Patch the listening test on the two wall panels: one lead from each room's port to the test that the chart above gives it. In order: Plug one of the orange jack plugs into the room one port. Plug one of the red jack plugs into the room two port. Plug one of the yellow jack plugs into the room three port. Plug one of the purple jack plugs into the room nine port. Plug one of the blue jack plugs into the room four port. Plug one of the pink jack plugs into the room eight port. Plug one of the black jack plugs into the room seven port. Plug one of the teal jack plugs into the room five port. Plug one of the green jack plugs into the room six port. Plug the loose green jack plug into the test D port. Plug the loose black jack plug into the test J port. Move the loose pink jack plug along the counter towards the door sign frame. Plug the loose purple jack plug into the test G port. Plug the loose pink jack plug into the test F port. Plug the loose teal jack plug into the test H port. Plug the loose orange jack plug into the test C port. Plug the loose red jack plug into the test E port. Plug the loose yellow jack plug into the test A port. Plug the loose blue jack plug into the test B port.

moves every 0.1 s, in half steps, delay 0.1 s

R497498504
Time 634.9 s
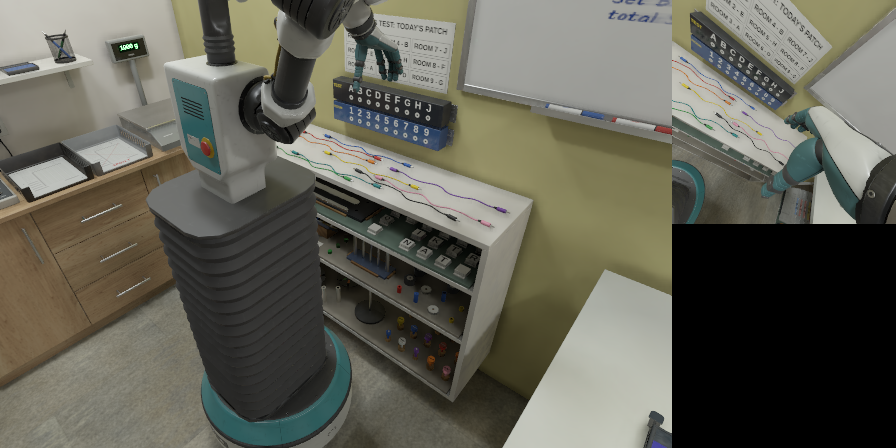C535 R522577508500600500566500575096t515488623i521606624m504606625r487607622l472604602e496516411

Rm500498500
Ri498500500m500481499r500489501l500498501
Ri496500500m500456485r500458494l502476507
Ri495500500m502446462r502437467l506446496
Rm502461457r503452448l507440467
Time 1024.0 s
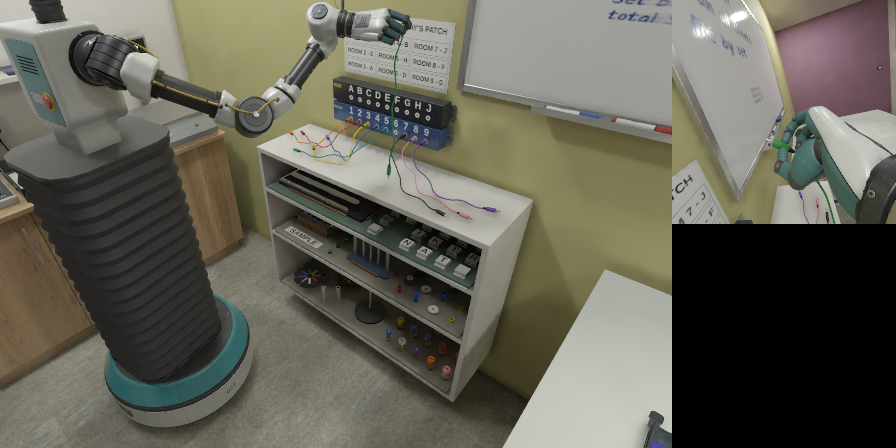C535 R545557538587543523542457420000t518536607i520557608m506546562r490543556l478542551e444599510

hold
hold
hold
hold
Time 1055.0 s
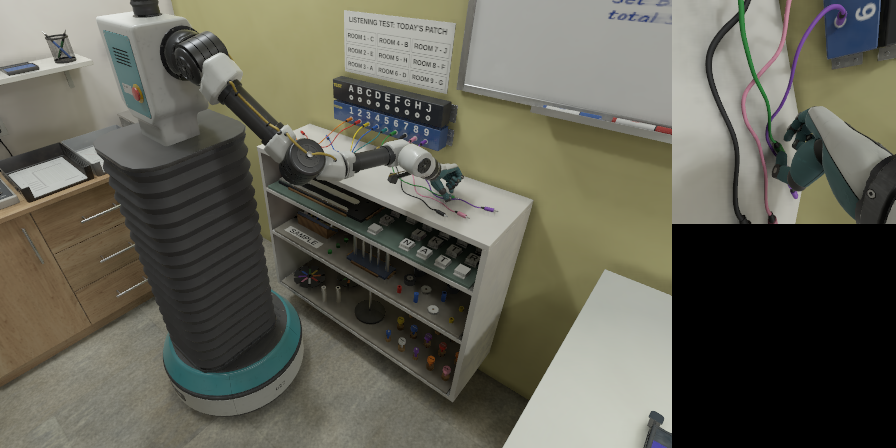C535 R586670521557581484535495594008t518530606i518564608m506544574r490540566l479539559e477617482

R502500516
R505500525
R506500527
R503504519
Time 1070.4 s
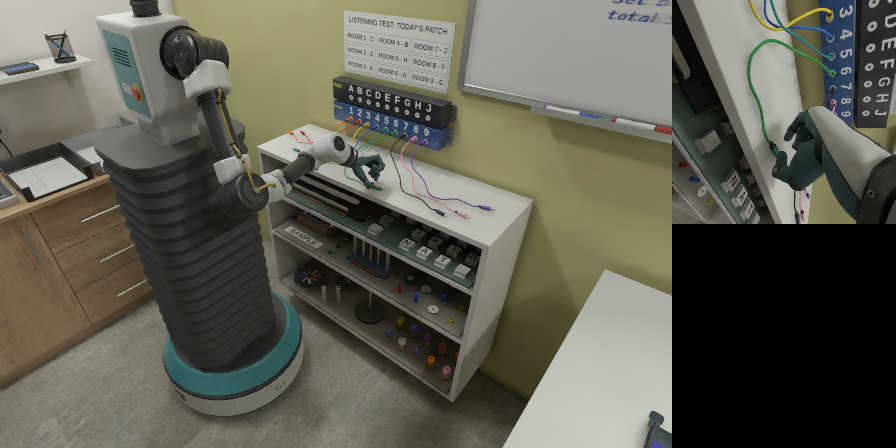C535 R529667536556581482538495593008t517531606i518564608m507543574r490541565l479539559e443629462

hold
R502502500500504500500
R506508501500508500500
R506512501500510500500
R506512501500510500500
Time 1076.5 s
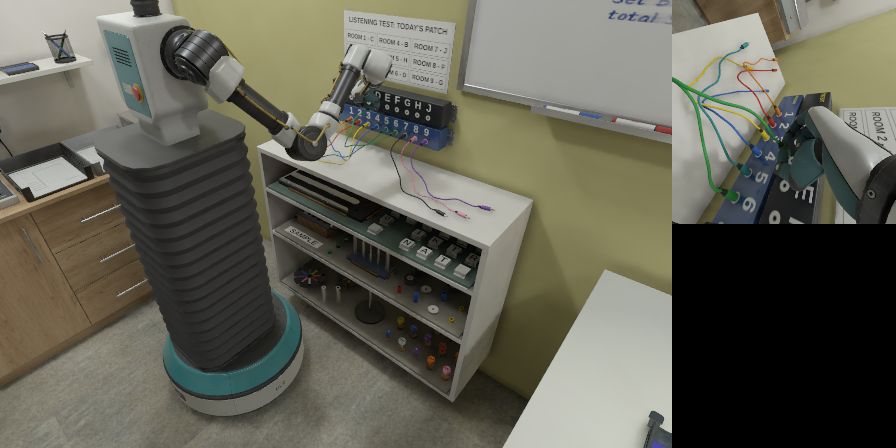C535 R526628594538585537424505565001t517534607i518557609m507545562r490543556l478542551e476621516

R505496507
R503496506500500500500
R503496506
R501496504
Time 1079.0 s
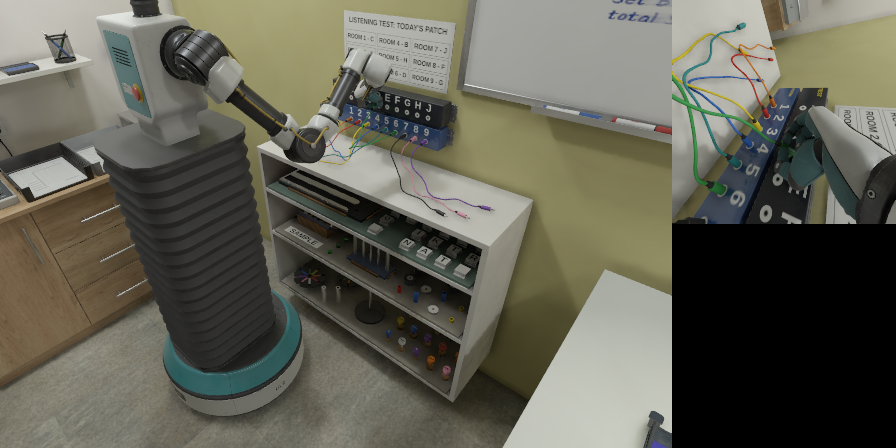C535 R530627597545576546424505565000t518536606i519556608m507545562r490543556l478542551e475622515

R496496499t504522486i505478483
R487496490498502502500t504521487i505479484
R477498479495502503500t503519489i504481486
R475498474493500505500t503515492i504484489m500500499
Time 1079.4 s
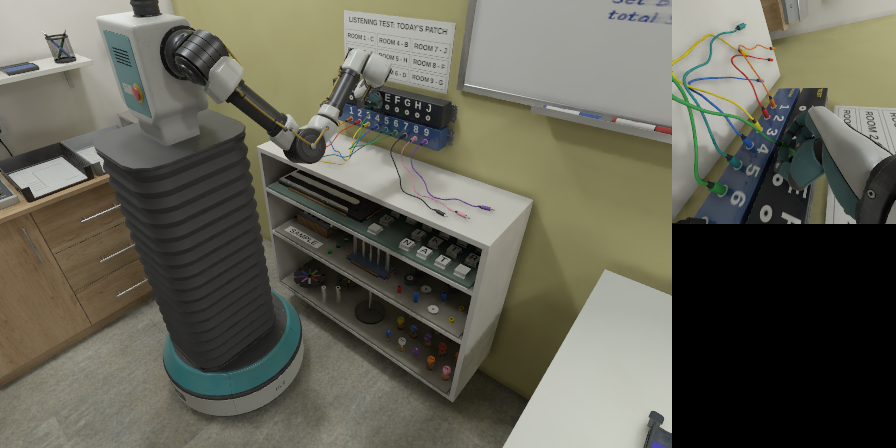C535 R529627596545577545425505566000t518536606i519556608m507545562r490543556l478542551e475622514

R477498477491500507500t502510495i503488492m500500498r499501499l500500499
R484496486493500507500t502508497i502490494m500500499
R491498493
R494496497498500502500t501509496m500500501l500500501
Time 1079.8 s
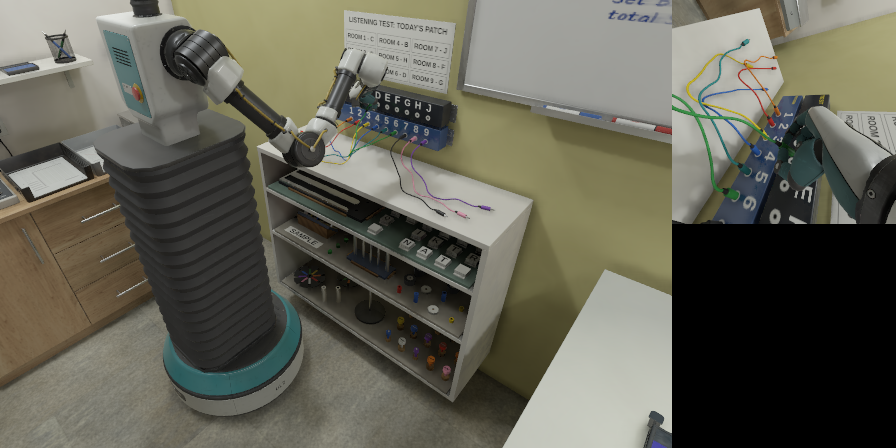C535 R525627592542581541425505566000t518535606i518556608m507545561r490544555l478542550e475623511

Rr500499501
hold
hold
hold
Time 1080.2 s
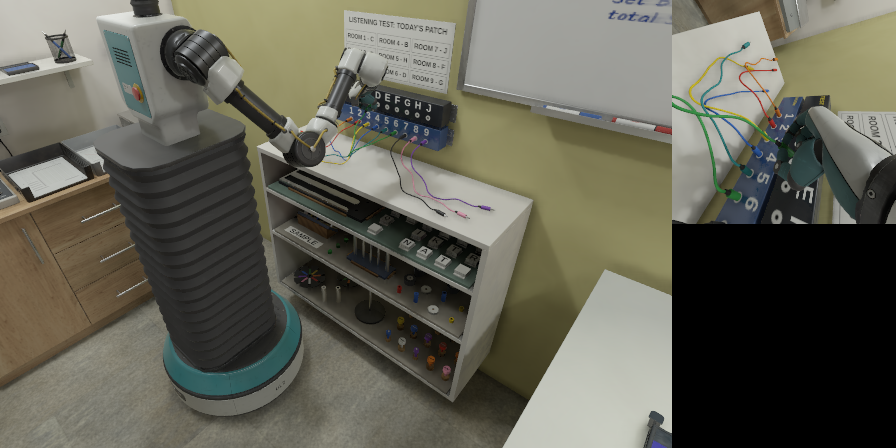C535 R524627591541582540425505566001t518535607i519556608m507545562r490543556l477542551e476623511

hold
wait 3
R489490488500504500500
R481486475500508502500
R484500468499518508500
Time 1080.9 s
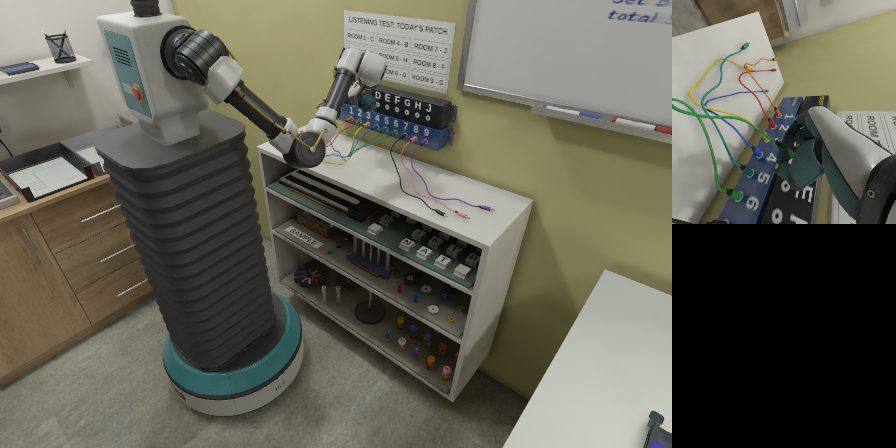C535 R523626590542582539426505567001t518535607i519556608m507545562r490543556l477542551e476623509

R491522464498528512500
R494538459498538514500
R492544455498542516500
R493544451498542518500
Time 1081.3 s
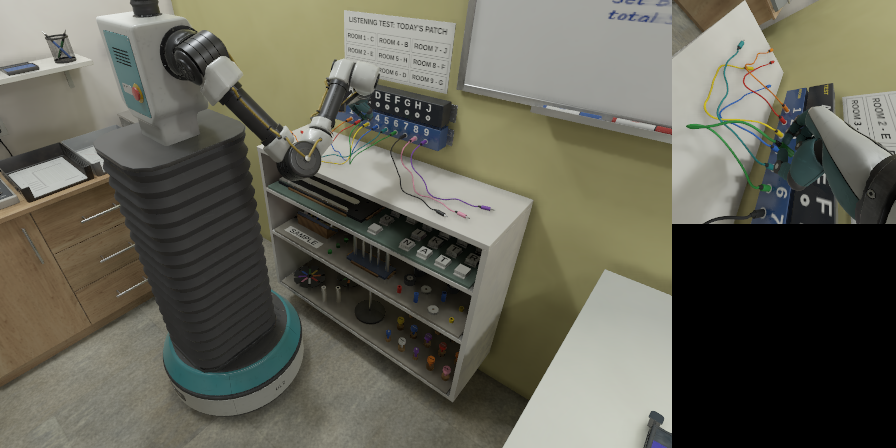C535 R522632581542586529443500582001t518535607i519556608m507545562r490543556l477542551e473624497

R493546449498544518500t500509496m500500501
R495546447498544518500
R497546447498544518500
R499548445500544516500
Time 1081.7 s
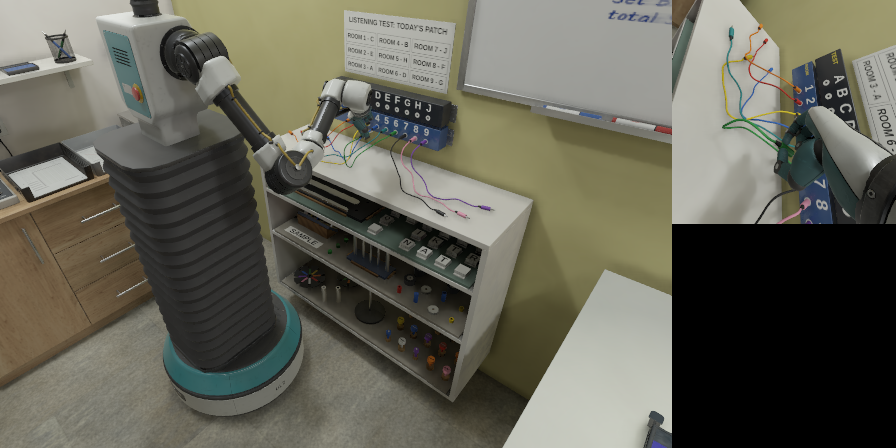C535 R521643568536592514473496596001t518535607i519556608m507545563r490543556l477542551e468624481

R499550445500544516500
R501550446502544518500
R505550448502544518500
R507550448502542516500
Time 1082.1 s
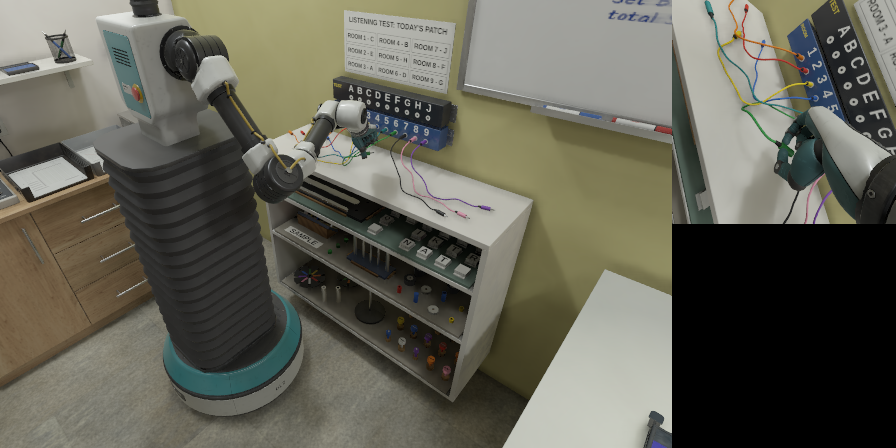C535 R521654556527596504507494600001t517535607i519556608m507545563r490543556l477542551e464621467

R507546450502538514500
R506544456502534512500
R505542466503526510500
R502538482501514506500
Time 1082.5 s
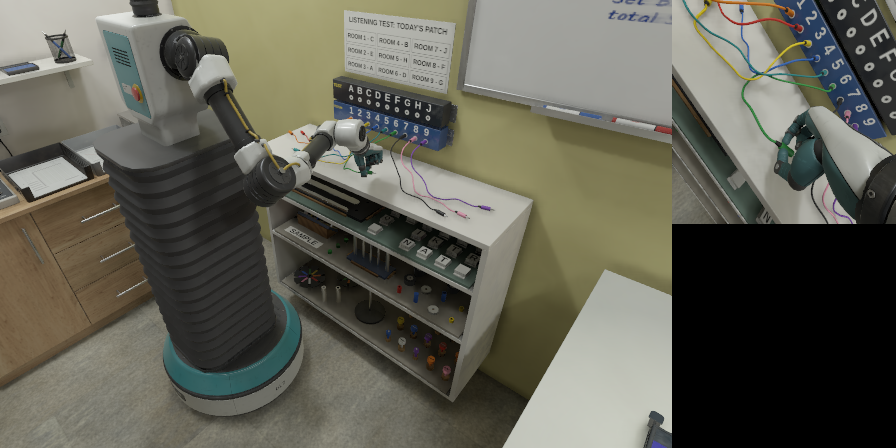C535 R522665545517599500534495594001t517535607i519556608m507545563r490543556l477542551e461617459

R501534496
R499522504
R497512504
hold
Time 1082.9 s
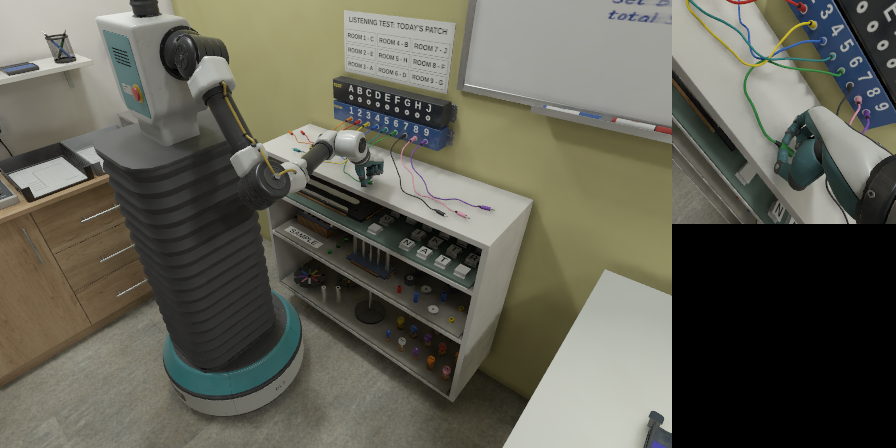C535 R523672544515599499538495592001t517535607i519556608m507545563r490543556l477542551e457621460

hold
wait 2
R500498502
R502498502
hold
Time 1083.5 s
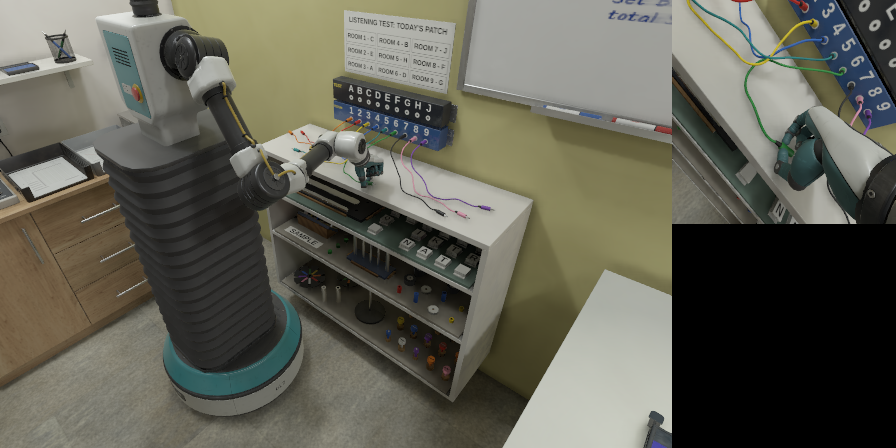C535 R523672544515599499538495593001t517535607i519556608m507545563r490543556l477542551e456621461

hold
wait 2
Rt500507497i502492495
Rt500502499i501497498
Rt500499500i499501500
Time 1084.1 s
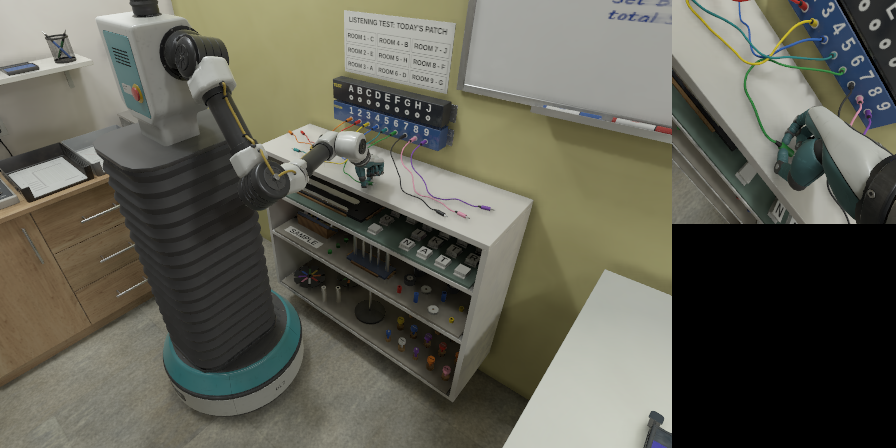C535 R523672544515599499538495593001t517535607i519556608m507545563r490543556l477542551e457621461

Rt500497500i499503500
Rt500495500i499505500
Rt500494500i499508499m500499505r500498504l501498503
Rt500498500i499505500m500498507r500499503l501497504
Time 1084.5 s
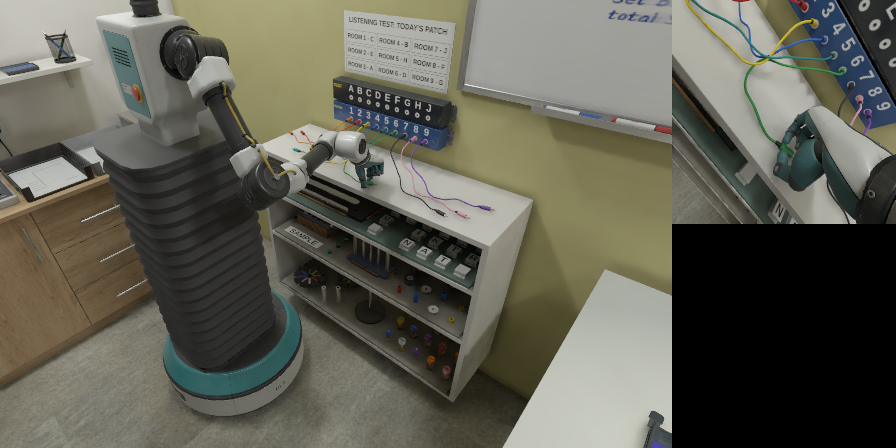C535 R523672544515599499538495593006t517531607i518559608m507545563r490543556l477542551e457621461

Ri500502500m500498508r500498506l501499503
R498494502t500502500m500500506r500500504l500500502
R494478497r500500504
R489462490500502498500m500500502r500500502l500500502
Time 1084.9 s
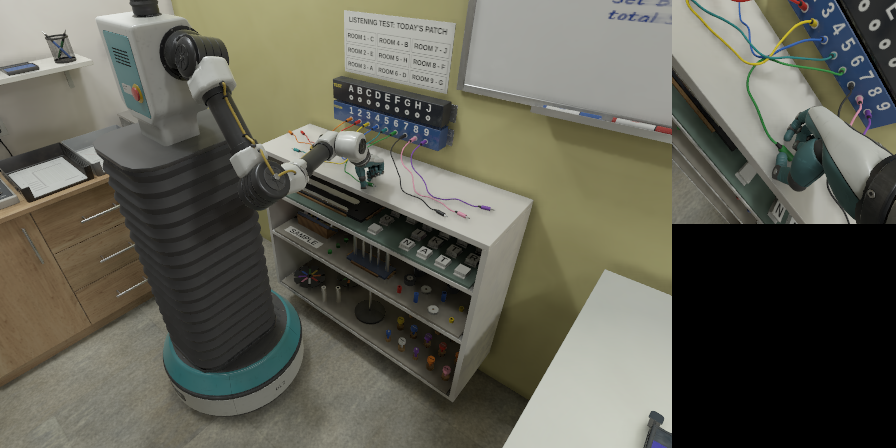C535 R523672544515599499538495593009t517529607i518564608m507543572r490541562l478540555e457621461

R491462495496500485500r500500502
R495470503492500471500r500500502l501500502
R499480510487502460500
R501490510484506457500r500499501l500500502
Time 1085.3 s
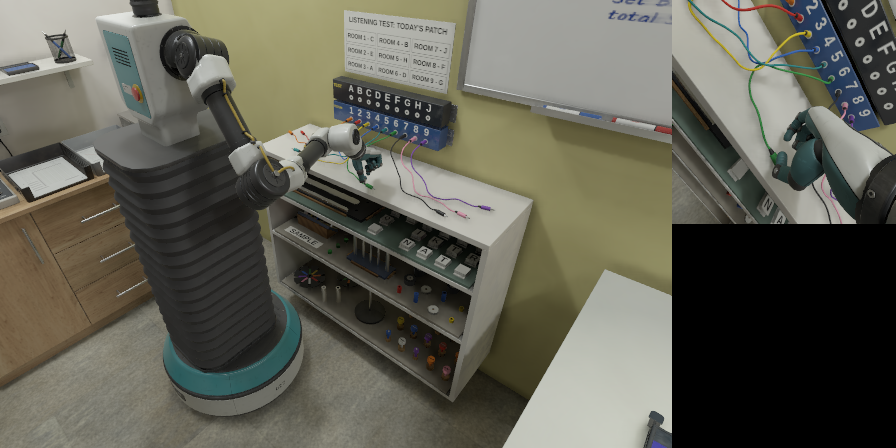C535 R522665543526597497537493593008t517530607i518564608m507543574r490541565l478540557e456619457

R499498506483508461500l500500501
R498504502484508470500l500500501
R500510502487506478500
R500514502490504486500l501499501
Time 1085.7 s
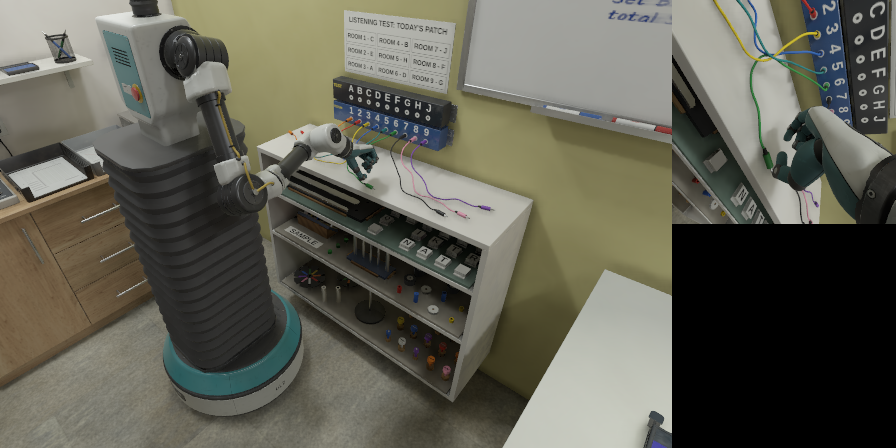C535 R523664543551585484540493592008t517530607i518564608m507543574r490540566l478540559e439633469

R498512500
R498508500498500498500
R500504502
hold
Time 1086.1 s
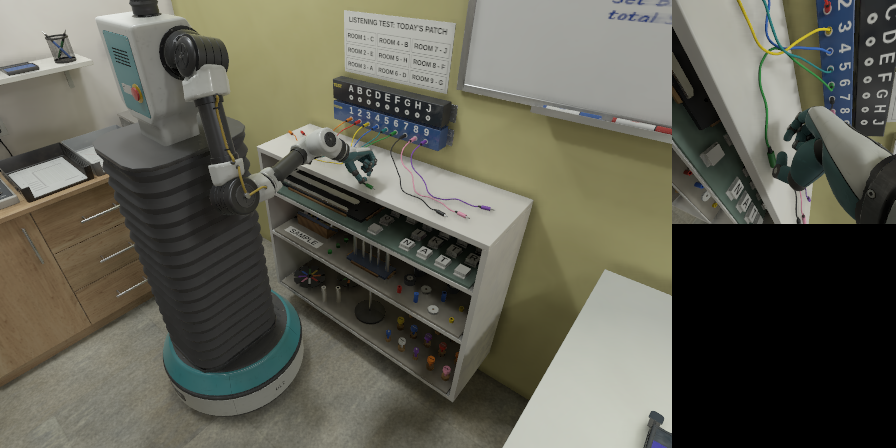C535 R523667543556581480541495591008t517530607i518564608m507543574r490540566l479539560e434636473

hold
R498498502
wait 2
R500498500500508500500
R500500498500516500500
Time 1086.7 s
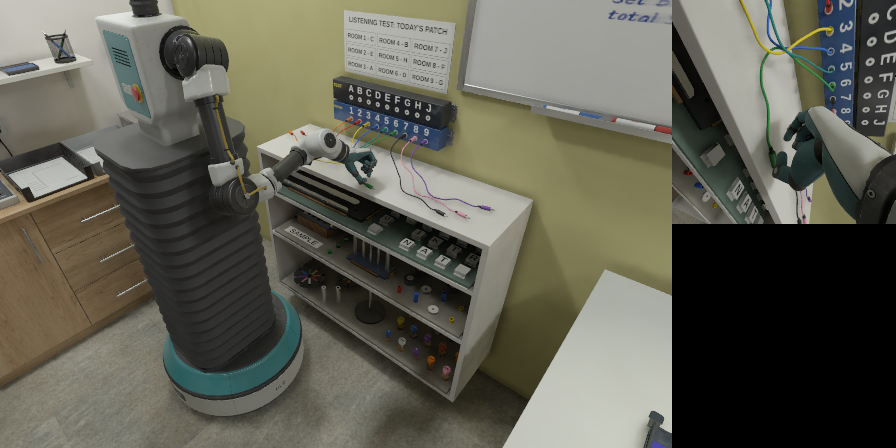C535 R523667543556581480541495591008t517530607i518564608m507543574r490540566l479539560e434636473

R502500498500522500500
R503500496500526500500
R503500494500530500500
R503502494500532500500
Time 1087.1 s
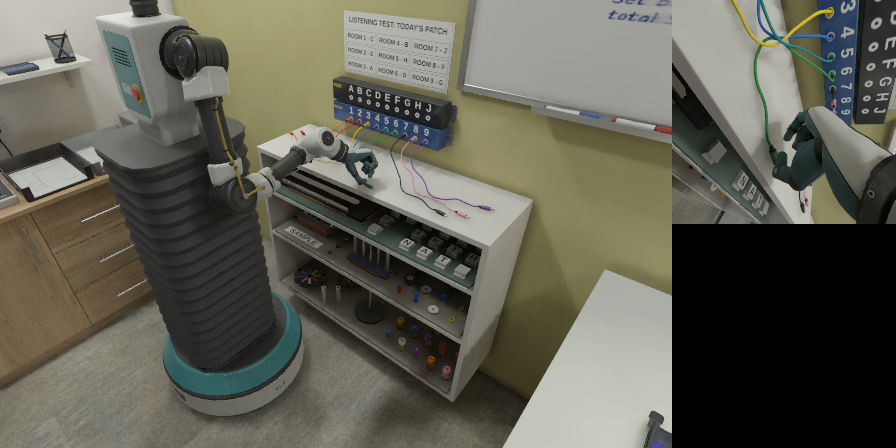C535 R523667542552581472554494584008t517530607i518564608m507543574r490540566l479539560e431639479

R503502494498528500500
R503502496498524500500
R503506496500520500500
R500512498500514500500
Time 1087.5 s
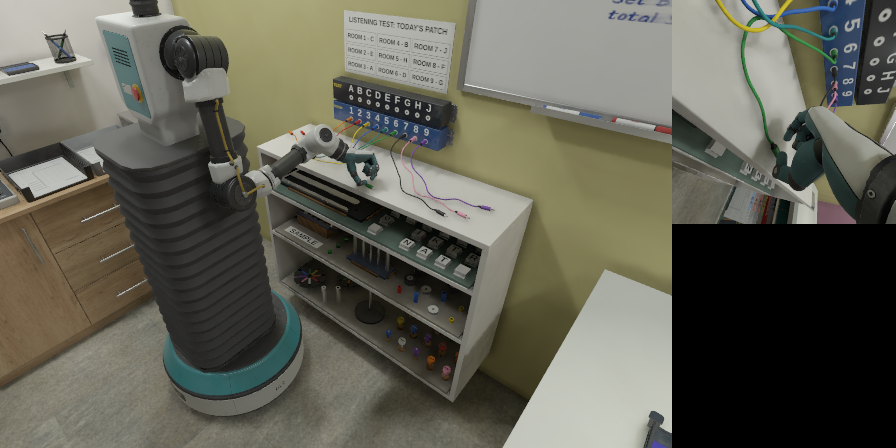C535 R524668540545581461571495571008t517530607i518564608m507543574r490540566l479539560e430641487

R500514500500508500500
R498514502
R498512502
R498508502
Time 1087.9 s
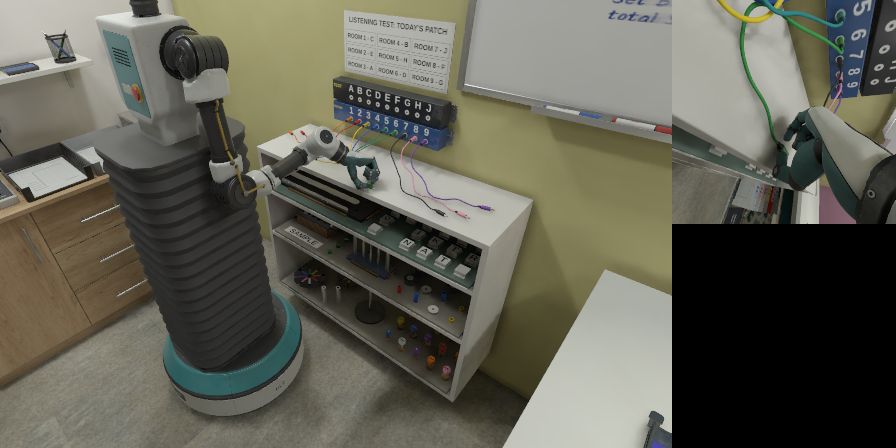C535 R524672539542581459576494565008t517530607i518564608m507543574r490540566l479539560e429642490

hold
R500506500t502500500
Rt502504501i500495500
Rt502504501
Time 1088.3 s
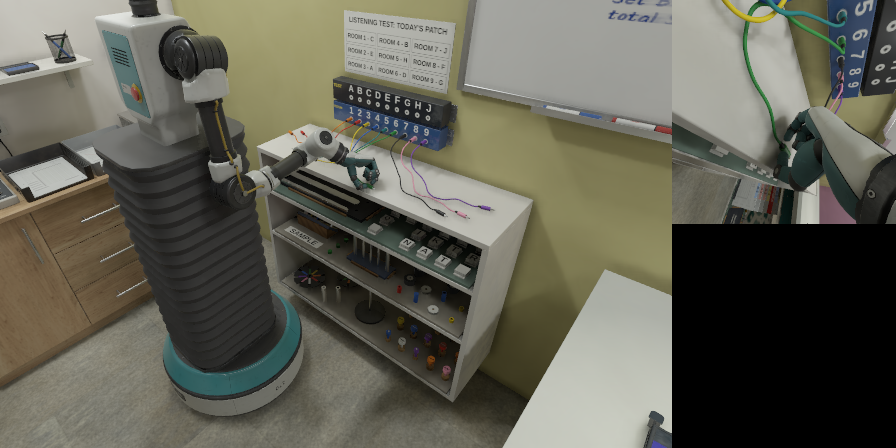C535 R524672539542581459576494565008t516531606i518564608m507543574r490540566l479539560e429642490

Ri501495500
Ri501495500
Rt501502500i500495500
Rt501498500i500497500
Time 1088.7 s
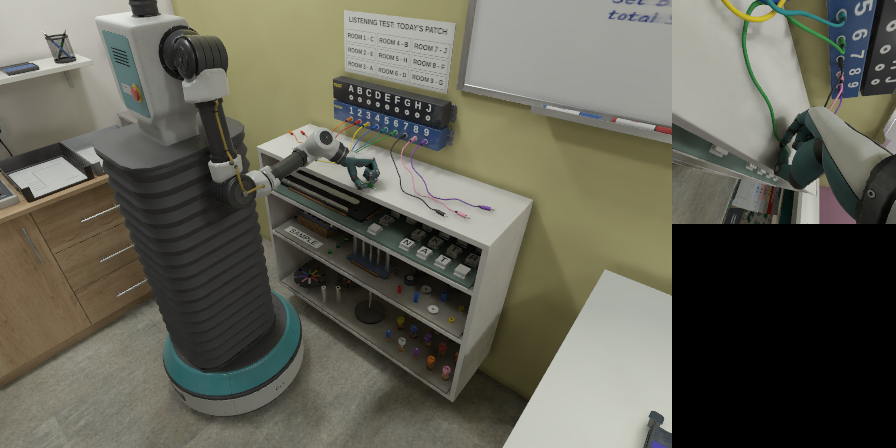C535 R524672539542581459576494565002t516534606i518559608m507543574r490540566l479539560e429642490

R498506500t501501499i500498499
R498506500498500502500t502505497i501495497m500500497r500500497l500500498
Rt502508496i502493496l501500497
Rm500500497r500500497
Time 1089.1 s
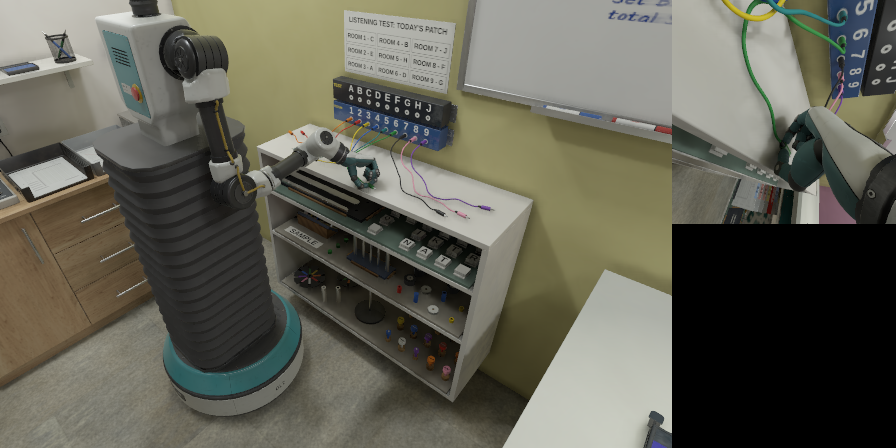C535 R525672539542581458576494565001t517534605i519558607m507543572r490540564l479539558e429642490

Rt501508497i501491496m500500497r500500497l501501497
Rm500500497
Rm500500497r500500497l500500498
R498502500t502510495i502489495m500500497r500501497l500500498
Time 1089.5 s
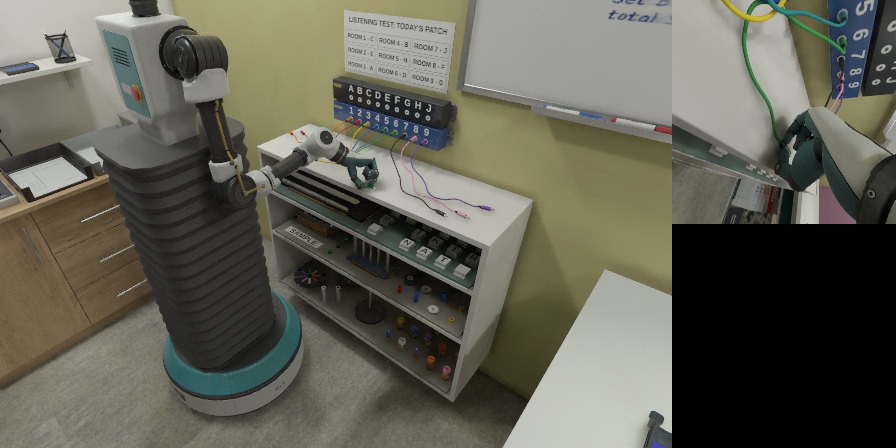C535 R524672539542581458576494565001t517535606i518558607m507543568r490540561l479540555e429642490

R497484504500496502500t503517491i503484490m500500497l500500498
R497464510498490502500t503518489i504482488m500500497r500501498l500501498
R497450524497478504500t503518490i504483489m500501498r500501498
R497448538497466506500t502514493i502487492m500501498r500501498l500501498
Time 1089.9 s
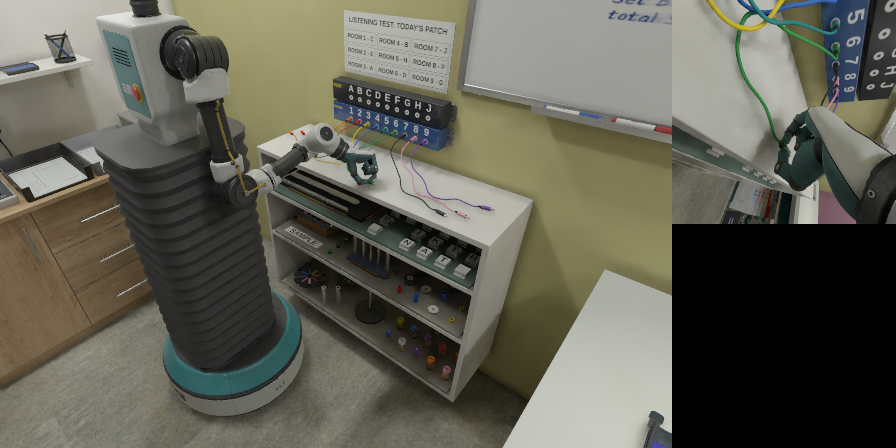C535 R524668541543581460572496569001t517535606i519557608m507543564r490541558l479540552e430642490

R496446546495456505500t502509495i502491495m500501498r500501498
R495444550494450503500t502510494i502490494r500501499l500501499
R493444552495448503500t502512494i502488493r499502499
R493446553496450501500t502515492i502486491
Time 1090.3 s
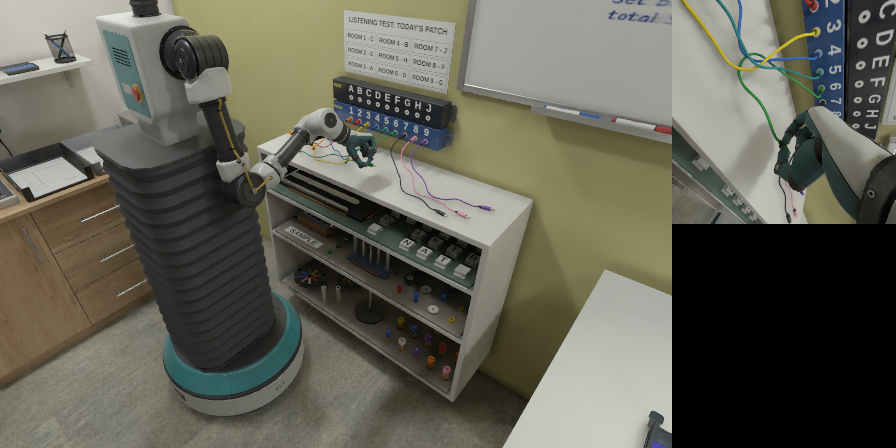C535 R524656551551581473545501589001t517534606i519557608m507545562r490542556l478542551e435641490

R493450553494450501500t502517491i503484490
R492450555494448501500t503518489i503483488
R494454556496448501500t503520488i502481487
R496456556496450501500i503481486
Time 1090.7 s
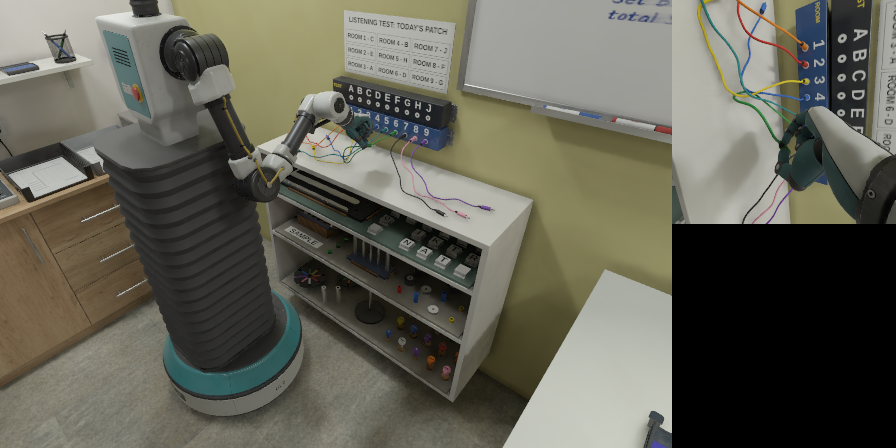C535 R523646563558581490509505599001t516535606i519557608m507545562r489543555l478542551e445639493

R500458557496450499500
R502460557496448499500
R503460555498448502500
R503462553500450502500
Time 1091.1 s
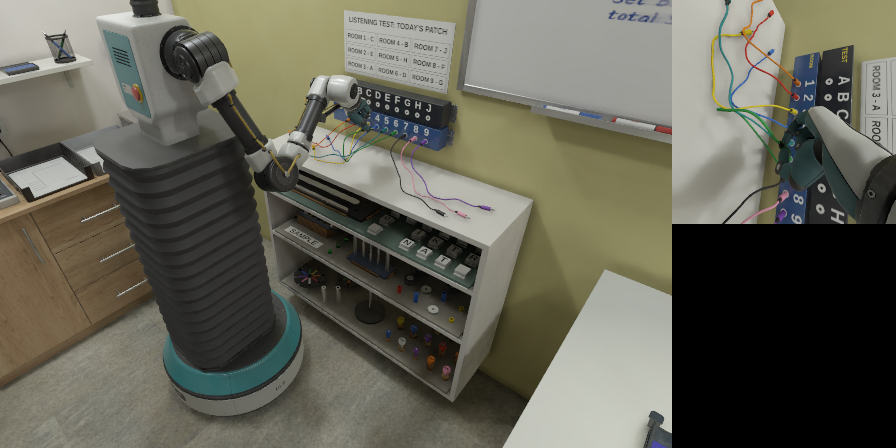C535 R523638576558581510471509595001t516535606i519557609m507545562r489543555l478542551e457635498

R501462549500452502500
R502464543502452502500
R501468535502458502500
R502472529504464503500
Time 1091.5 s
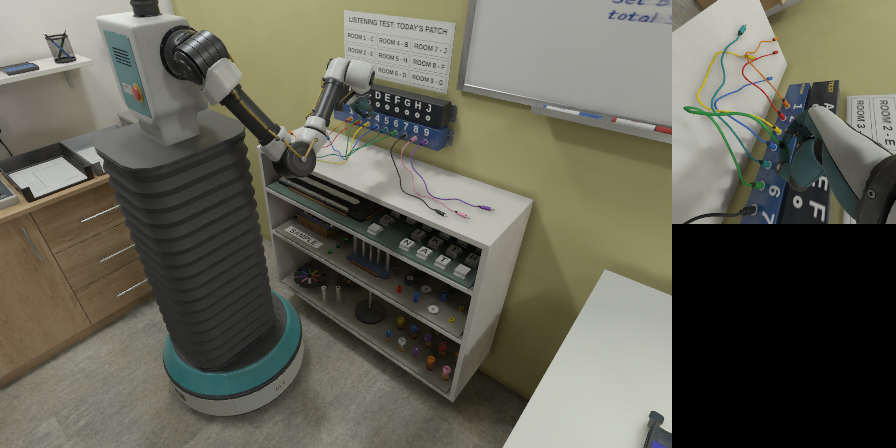C535 R524630586549582530439508579001t516535606i519557609m507545562r489543555l478542551e469628506

R501478522504474503500
R502484516504482503500
R500494512502490500500t504515491i503484489m500501500
R501500508500496500500t504511494i502488492m500501499
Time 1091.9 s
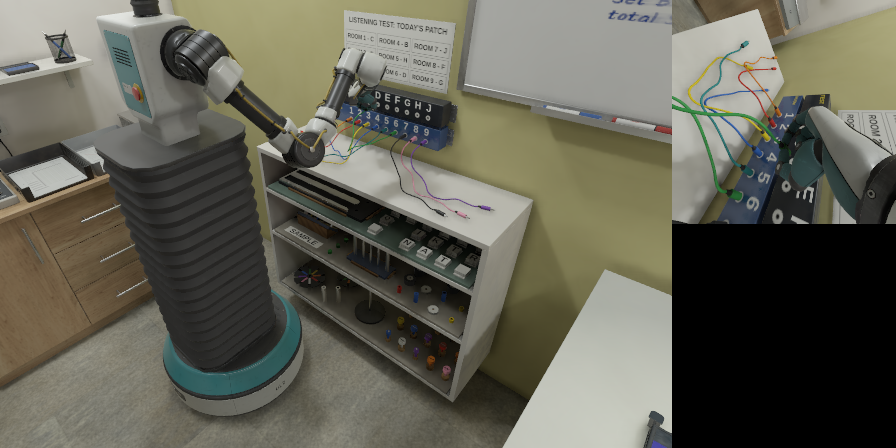C535 R524627591541582540426505567001t516535606i519557609m507545562r489543555l478542551e475623510

R499500504t504509496i502490494
Rm499500500
Rm500500501
hold
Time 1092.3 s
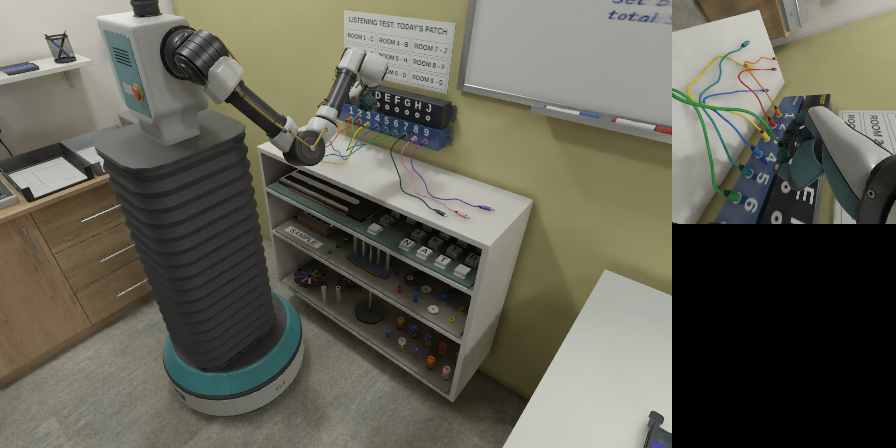C535 R525628592541582540425505566001t518535607i520556608m506545562r489543555l478542551e475623512

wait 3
R496496499
hold
R496496499
hold
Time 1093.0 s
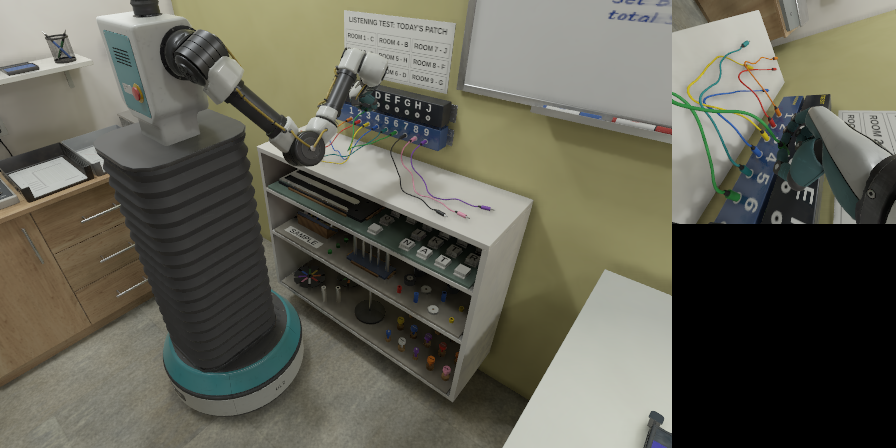C535 R525627592541582540425505566001t518535607i521556608m507546562r489543555l478542551e475623512

hold
R505496509502502500500
R514494518502504498500
R511494520502504498500
R506496513
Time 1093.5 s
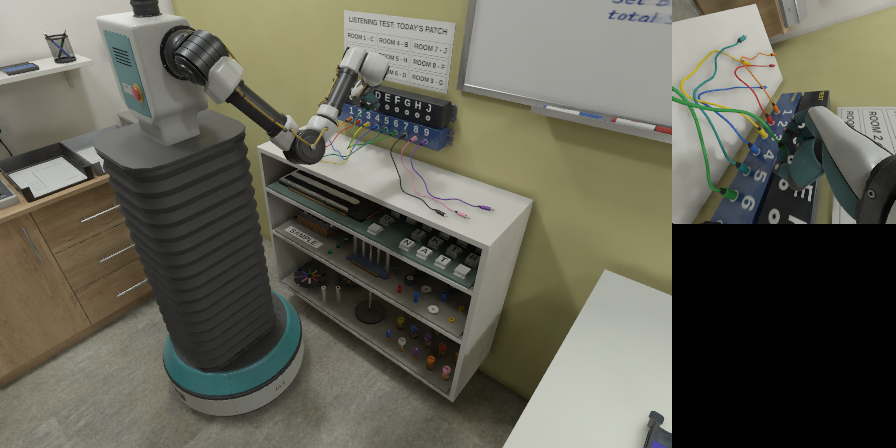C535 R527627594542581540426505567001t518535607i521556608m507546562r489543555l478542551e475622514

R505494509
R503496506
R501496504
R500496502
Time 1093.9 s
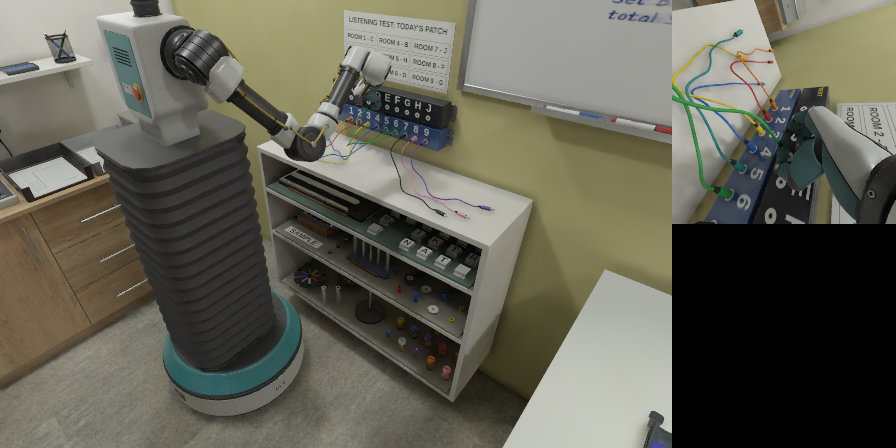C535 R528627596542581540427505568001t518535607i521556608m507546562r489543555l478542551e475622517

hold
hold
hold
R498496502502500498500t501511494i500489493
R498496502505498495500t501512494
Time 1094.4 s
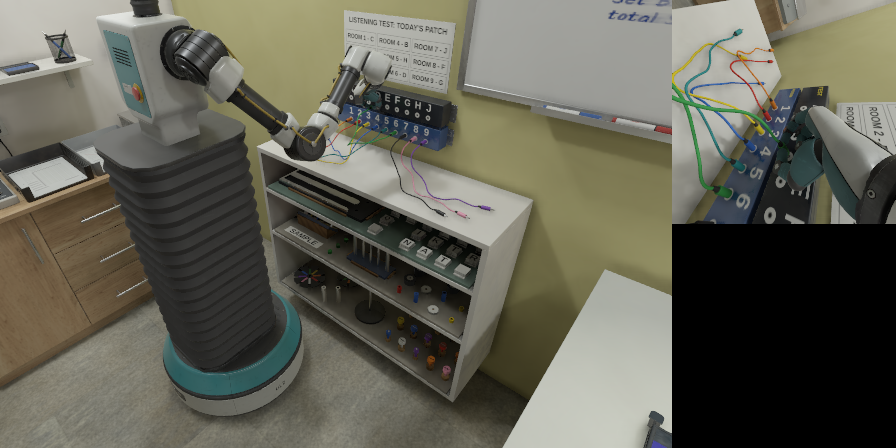C535 R529627596542581540427505568001t518535607i521556608m507546562r489543555l478542551e475622518

R498496500505498495500
R498496500505500495500t501514492i502488492
R498496502505500495500t501513493
R498496502505498495500t501512493
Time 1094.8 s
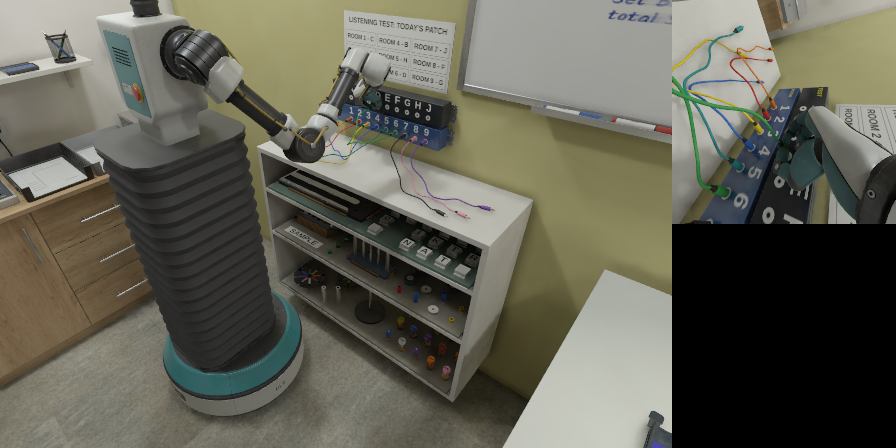C535 R529627597545578543426505568001t518535607i520556608m507546562r489543555l478542551e475622516

R498496502507498495500t502513493
R495498503507500495500t502516491i498486490
R497498504t502518489i498484488
R501496506t503520487i500482486
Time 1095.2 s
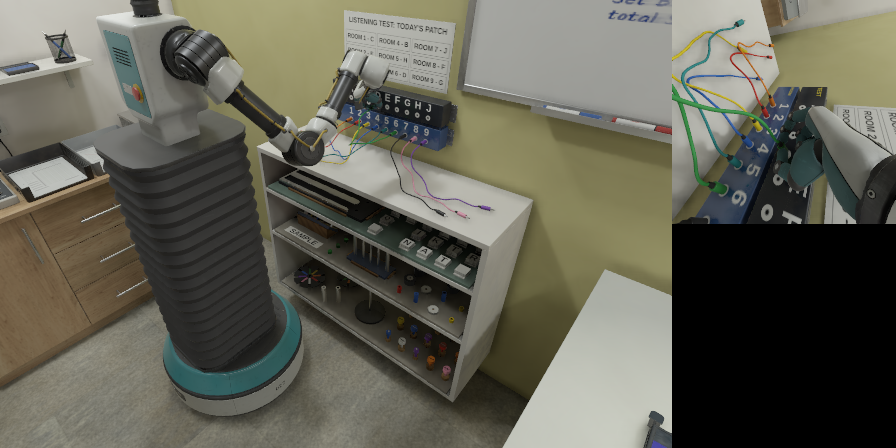C535 R529627597548575547426505568001t518535607i523556608m507546562r489543555l478542551e474623513

R505496507t503523485i503480485
R505496509t504525482i504478483
hold
Ri505479484
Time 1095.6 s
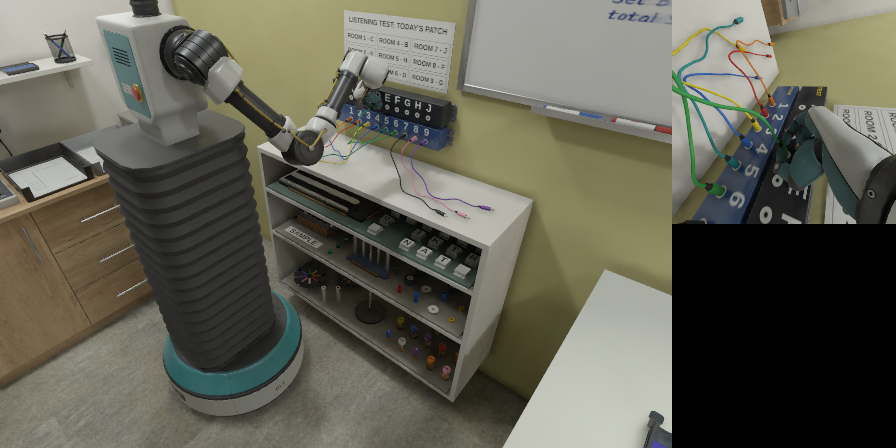C535 R529627598548574547426505567002t519534607i519556608m507546562r489543555l478542551e474623514

R502496502
hold
hold
hold
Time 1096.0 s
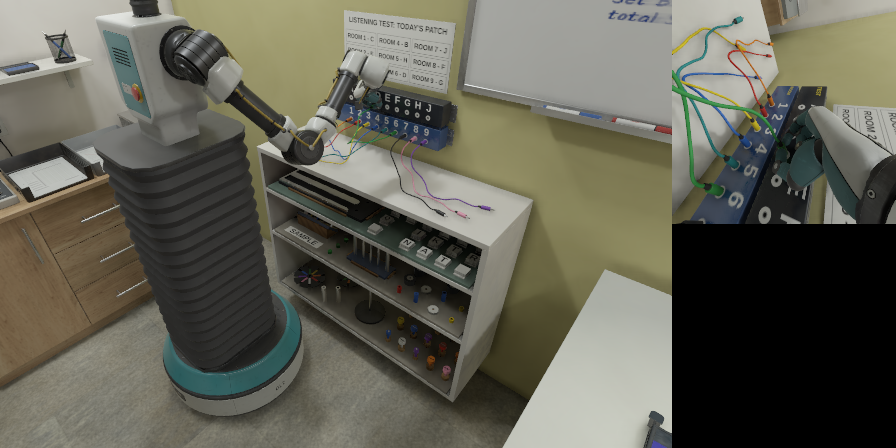C535 R530627598548574547426505567001t520534608i519556608m507546562r489543555l478542551e474623515

R500496502
hold
R499496504
hold
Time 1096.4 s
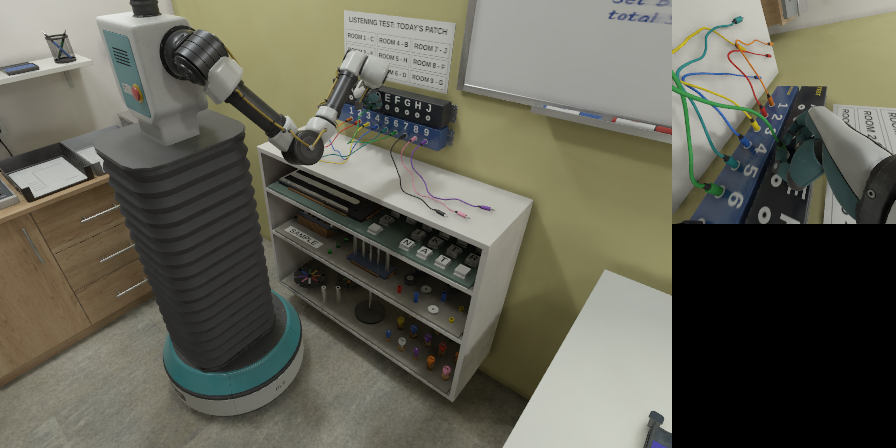C535 R529627598548574547426505567001t520534608i519556608m507546562r489543555l478542551e474623515

R501496504t501526481
R503496505
hold
hold
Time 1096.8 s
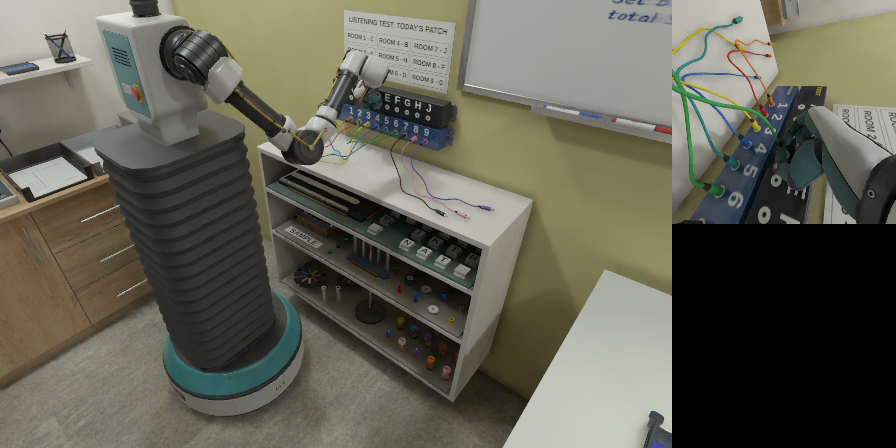C535 R530627598548574547426505567001t519534608i519556608m507546562r489543555l478542551e474623515

hold
R500496502t500514491i502488493
R496496499t499500500i500499500
Rt500497500i499502500
R494498499t500495501i497504499
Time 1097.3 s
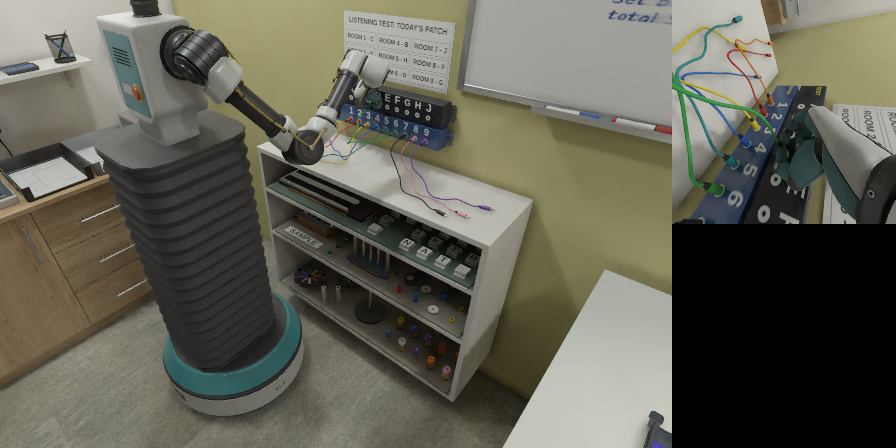C535 R530626598548574547426505568001t519534607i521556608m507546562r489543555l478542551e474623515

Rt501496500i499504499
R494496497498500500500i499504500m500500501
R493498493491500507500t499501499m500499505r500499502l500499501
R491502489486500512500t498506499i501496500m499498512r501497511l501497509
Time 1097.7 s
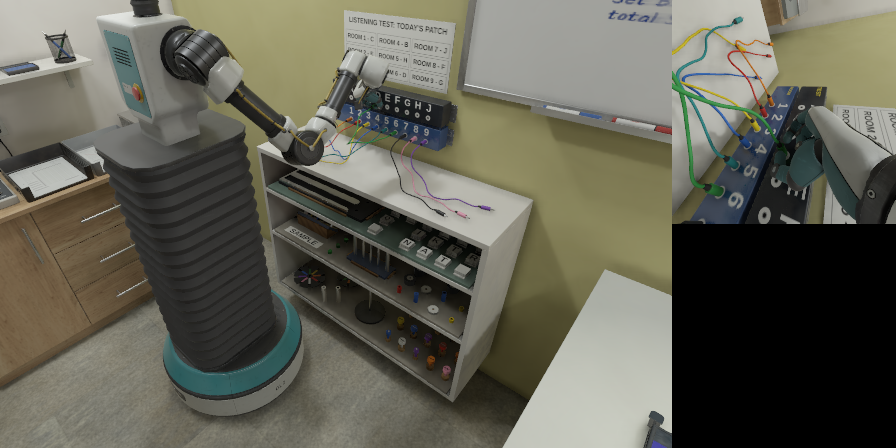C535 R529627598548575546426505567008t520530607i518560607m507546563r489543555l478542551e474623514

R488504486489500509500i501495500
R486504486i500495500r500499507
R489502490t500502500i500495500
Rt500497500i501495500
